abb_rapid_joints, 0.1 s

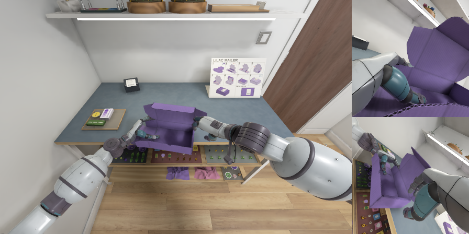R joints 48 60 -44 135 29 -45 20, 589 -127 946, 43 10 -90, 61 70 37, 49, tips 21 23 153, 30 93 155, 6 93 155. L joints 31 39 -28 98 128 -16 -34, 697 124 847, 23 -90 -38, -91 -6 -42, 90, tips 37 -4 154, 30 -115 155, 6 -115 155. Torso joints 480. Base. Head 0 45. Camera 195 0 1446, 71 0 -71, 0 -100 0
T_ROB_R: MoveAbsJ [47.9,59.6,-44.1,134.8,29.3,-45.3,19.7], vmax, fine, tool0;
T_ROB_R: g_MoveTo 49.3;
T_ROB_R: Set_thumb [21.1,23.2,153.1];
T_ROB_R: Set_index [30.0,92.9,154.7];
T_ROB_R: Set_middle [5.7,93.0,154.6];
T_ROB_L: MoveAbsJ [31.4,39.5,-27.9,98.4,127.7,-16.3,-33.8], vmax, fine, tool0;
T_ROB_L: g_MoveTo 90.4;
T_ROB_L: Set_thumb [37.4,-4.1,154.1];
T_ROB_L: Set_index [29.7,-115.3,154.9];
T_ROB_L: Set_middle [5.6,-114.6,154.7];
Set_torso [480.5];
Set_base [0.0,0.0,0.0];
Set_head [0.1,44.9];

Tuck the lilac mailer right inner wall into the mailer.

T_ROB_R: MoveAbsJ [52.2,58.4,-48.9,134.9,28.2,-47.6,12.8], vmax, fine, tool0;
T_ROB_R: g_MoveTo 51.6;
T_ROB_R: Set_thumb [21.1,22.0,153.1];
T_ROB_R: Set_index [30.0,94.0,154.7];
T_ROB_R: Set_middle [5.7,94.1,154.6];
T_ROB_L: MoveAbsJ [30.8,38.1,-26.6,97.4,127.5,-17.4,-35.9], vmax, fine, tool0;
T_ROB_L: g_MoveTo 94.3;
T_ROB_L: Set_thumb [21.4,-0.5,153.3];
T_ROB_L: Set_index [29.3,-114.4,155.1];
T_ROB_L: Set_middle [5.6,-114.0,154.7];
Set_head [0.0,44.9];
